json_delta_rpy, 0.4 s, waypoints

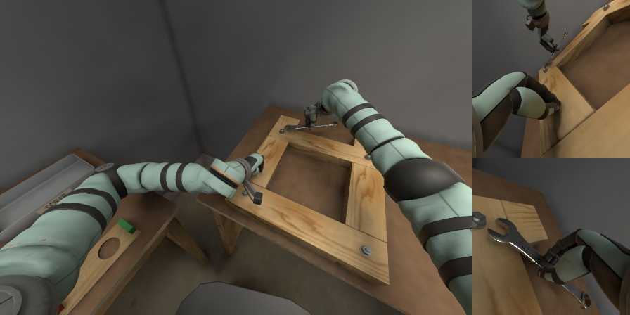R 754 -163 62, 3 -5 -100, 99 16 2, 13, tips 12 26 105, 18 51 105, 3 52 105. L 490 21 48, 30 -16 -94, -88 32 -34, 0, tips 12 -41 102, 17 -46 106, 4 -44 104. Base. Camera 167 17 461, 66 15 -73, 19 -98 -3

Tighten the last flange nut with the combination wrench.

{"right": {"position": {"x": -1.8, "y": 8.4, "z": -8.8}, "rotation": {"roll": 1.0, "pitch": -0.4, "yaw": -1.1}, "grip": 0.01, "thumb": {"thumb_x": 1.3, "thumb_y": 14.6, "thumb_z": -4.7}, "index": {"index_x": -0.5, "index_y": -9.3, "index_z": -2.8}, "middle": {"middle_x": 0.3, "middle_y": -5.0, "middle_z": -1.2}}, "left": {"position": {"x": 1.9, "y": -0.5, "z": -11.5}, "rotation": {"roll": 0.0, "pitch": 0.8, "yaw": 0.1}, "thumb": {"thumb_x": 1.6, "thumb_y": -8.1, "thumb_z": -3.3}, "index": {"index_x": -0.5, "index_y": 11.1, "index_z": -4.5}, "middle": {"middle_x": 0.4, "middle_y": 4.3, "middle_z": -1.0}}}
